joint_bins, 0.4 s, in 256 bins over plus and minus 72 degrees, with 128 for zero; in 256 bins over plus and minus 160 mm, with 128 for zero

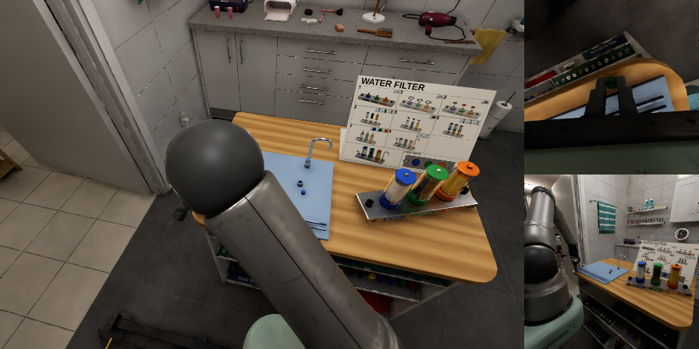R joints -65 43 -18 104 21 37 55, 362 403 20, 0 0 -100, 34 94 0, 14. Torso joints 506. Base. Camera 8 167 713, 63 14 -77, 22 -98 0

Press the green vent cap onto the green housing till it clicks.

130 117 125 133 124 133 125 0 128 128 128 128
